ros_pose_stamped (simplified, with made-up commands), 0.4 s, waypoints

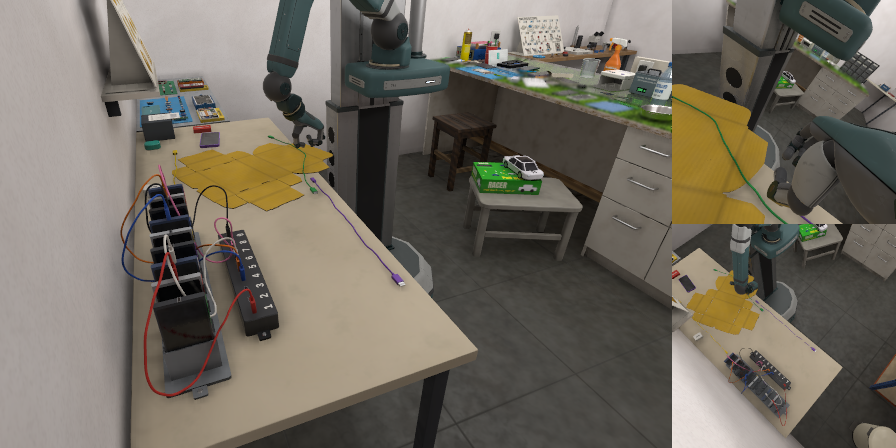R 135 -307 95, -20 -7 -98, -4 100 -7, 6, tips 17 32 106, 18 63 108, 7 43 74. Base. Camera 1300 -693 556, -79 33 -51, 38 92 0
pose: {position: {x: 0.1350, y: -0.3071, z: 0.0946}, orientation: {x: 0.016, y: -0.994, z: 0.036, w: 0.101}}
gripper: {position: 0.0061}
thumb: {thumb_x: 0.0174, thumb_y: 0.0318, thumb_z: 0.1064}
index: {index_x: 0.0178, index_y: 0.0625, index_z: 0.1077}
middle: {middle_x: 0.0066, middle_y: 0.0434, middle_z: 0.0737}
base: {forward: 0.0000, left: 0.0000, turn_left: 0.000}

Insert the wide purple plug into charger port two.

pose: {position: {x: 0.1384, y: -0.3069, z: 0.0941}, orientation: {x: 0.015, y: -0.994, z: 0.035, w: 0.101}}
gripper: {position: 0.0066}
thumb: {thumb_x: 0.0174, thumb_y: 0.0319, thumb_z: 0.1064}
index: {index_x: 0.0175, index_y: 0.0637, index_z: 0.1078}
middle: {middle_x: 0.0065, middle_y: 0.0436, middle_z: 0.0732}
base: {forward: 0.0664, left: 0.0000, turn_left: 0.000}
